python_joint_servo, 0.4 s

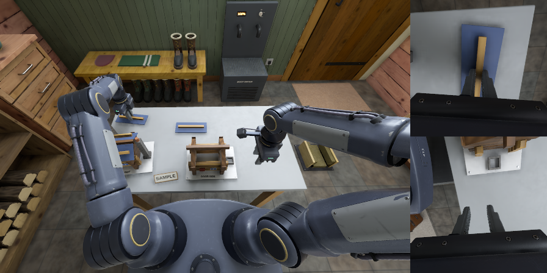R joints -26 3 -15 130 -23 54 -63, 303 -201 156, 0 0 -100, 100 -2 0, 30. L joints 12 61 -15 47 -7 66 66, 626 391 22, 0 1 -100, 99 -15 0, 11. Torso joints 425. Base. Camera 44 -1 693, 55 -1 -83, -2 -100 0
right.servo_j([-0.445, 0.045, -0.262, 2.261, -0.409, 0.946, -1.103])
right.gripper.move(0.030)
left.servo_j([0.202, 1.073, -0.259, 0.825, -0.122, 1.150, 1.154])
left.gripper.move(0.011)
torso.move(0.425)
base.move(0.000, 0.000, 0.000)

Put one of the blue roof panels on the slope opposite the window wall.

left.servo_j([0.160, 1.024, -0.269, 0.881, -0.127, 1.171, 1.185])
left.gripper.move(0.000)
